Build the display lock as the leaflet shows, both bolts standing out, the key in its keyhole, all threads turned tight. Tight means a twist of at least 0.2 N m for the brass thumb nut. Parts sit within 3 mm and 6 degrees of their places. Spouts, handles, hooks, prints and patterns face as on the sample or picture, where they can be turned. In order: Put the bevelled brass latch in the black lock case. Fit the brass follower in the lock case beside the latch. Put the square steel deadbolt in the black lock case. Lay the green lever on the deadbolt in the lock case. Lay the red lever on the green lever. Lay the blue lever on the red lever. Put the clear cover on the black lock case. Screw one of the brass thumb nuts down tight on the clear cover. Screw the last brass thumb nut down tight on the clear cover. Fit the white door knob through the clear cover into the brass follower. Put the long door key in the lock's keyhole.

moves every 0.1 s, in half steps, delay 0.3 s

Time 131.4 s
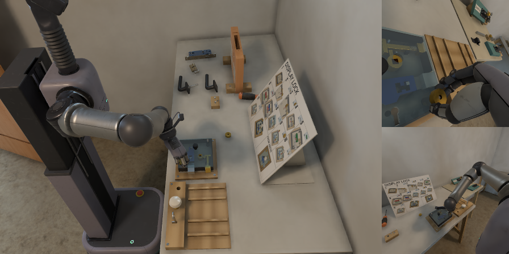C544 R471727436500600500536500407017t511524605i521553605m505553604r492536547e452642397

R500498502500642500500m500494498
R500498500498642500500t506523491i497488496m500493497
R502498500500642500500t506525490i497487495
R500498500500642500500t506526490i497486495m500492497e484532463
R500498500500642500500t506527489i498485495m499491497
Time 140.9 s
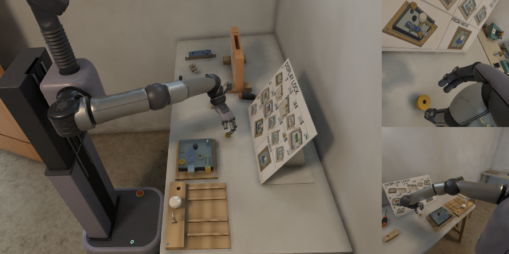C544 R518728479499600500548500412038t512514605i520565605m505565606r492534555e456657450

hold
R498498500
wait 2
R496510499
R496524499500500498500
R496538499
R498542500
R498542500
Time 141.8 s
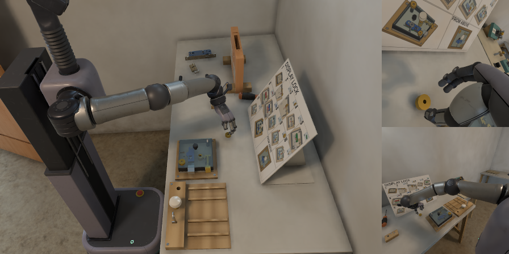C544 R518730478499600500548500412038t512514605i520565605m505565606r492534555e456658449

R498536500
R498524501
hold
hold
Rt500505500i500496500m500495500
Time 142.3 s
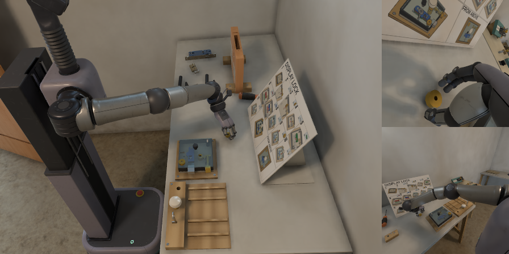C544 R518738478500600500548500412038t512514605i520565605m505565606r492534555e455664451

Rt500513500i500488500m500487500
Rt500513500i500488500m500487500
Rt500504499i500498499m500498499
Rt501509497i499497499m500497498r500500499
Rt502518494i499493497m500494496r500500497
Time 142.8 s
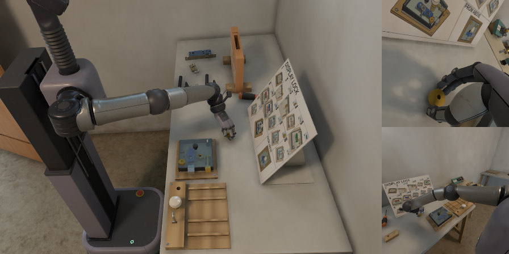C544 R518738478500600500548500412020t512523605i520556606m505555606r492534555e455664452

Rt502520493i499489497m499490496
hold
Ri498489497r500500498
Rr500500498
Ri498488497r500500498
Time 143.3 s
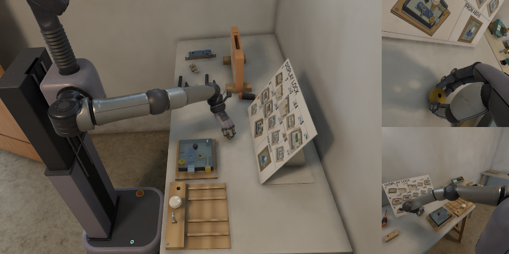C544 R518738478500600500548500412017t512526604i521556605m505554604r492534552e455664452

Rr500500498
hold
R498488500r500501498
R500470500
R498444500500496500500
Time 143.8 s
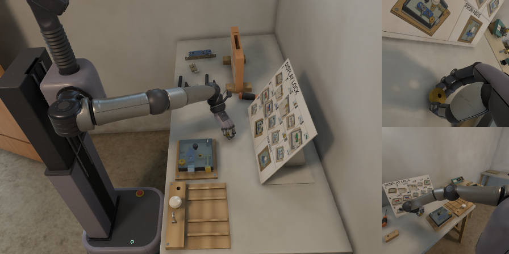C544 R518738478500600500548500412017t512526604i520556605m504553604r492534549e455664452

R495420497500490500500
R487412493500474500500r500501499
R477422484500450500500
R467440475500424500500
R456458469500402500500
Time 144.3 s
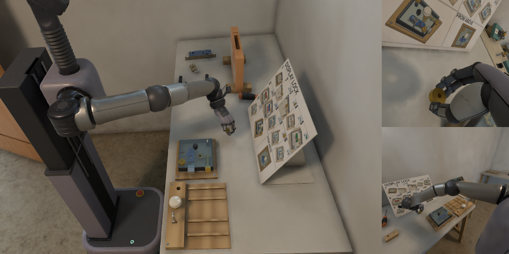C544 R518728478500600500552500415017t512526604i520556605m504553604r492535548e457655447

R449468465500388500500
R443472465501382502500
R441472465500378502500
R440472467500378502500
R441474465500378500500
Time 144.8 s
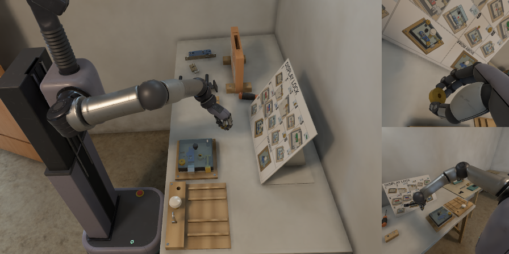C544 R511719472501600500592499462017t512526604i520556605m504553604r492536547e457636424

R442474467500382500500i498488496m501493498r500501500e450464393
R450484469502392500500e456470421
R459502475500410500500e470478454
R471522483500434500500e486492480
R482538491500458500500
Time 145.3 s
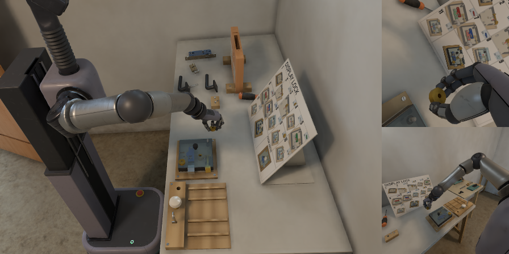C544 R500714465500600500591500541017t512525604i520556605m506554605r492536547e449627401

R491540496
hold
hold
hold
hold
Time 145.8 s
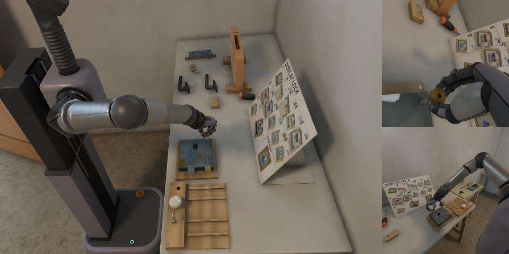C544 R496720462500600500575500567017t512525604i520556605m506554605r492537547e448628398

hold
hold
hold
R499500504
R499500504500498500500
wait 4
